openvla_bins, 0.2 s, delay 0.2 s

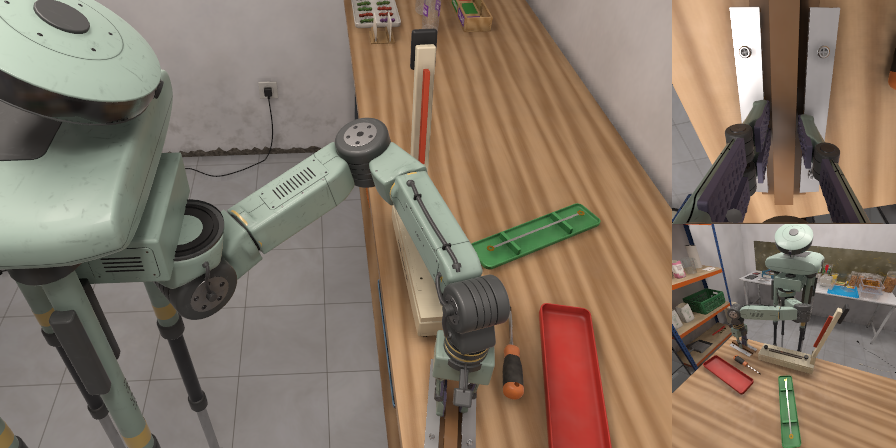R 191 287 955, 1 73 68, 98 11 -14, 24. Base. Camera 889, -1 -73 -68

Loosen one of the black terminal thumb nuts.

128 127 128 128 128 128 60 128 128 128
